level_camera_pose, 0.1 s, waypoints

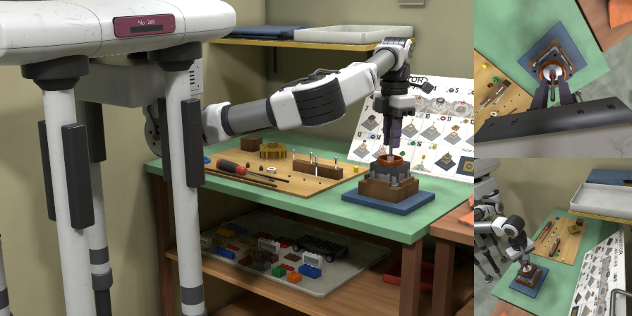R 375 374 1462, -1 100 -1, 36 0 -93, 20. Base. Camera 1309, -1 27 96, 100 2 0
R594594616499600499536500407020 B500500500

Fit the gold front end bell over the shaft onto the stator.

R592577618499600499536500407020 B500501500
